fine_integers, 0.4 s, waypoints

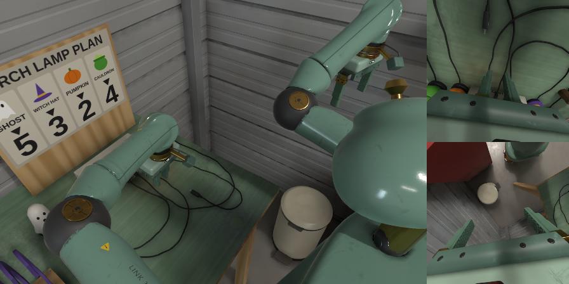R 405 -402 1112, 0 0 -100, 0 100 0, 110. L 608 103 919, 15 6 -99, -34 94 0, 24. Base. Camera 101 265 1551, 59 -41 -69, -58 -81 -2
40468,-40176,111246,-1,-31404,-6,11000,60771,10276,91935,-5178,29358,471,2393,0,0,0

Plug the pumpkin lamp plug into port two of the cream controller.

40480,-40182,111242,-2,-31415,-3,11000,54070,3006,90447,-5539,29233,528,2446,9,-18,-1
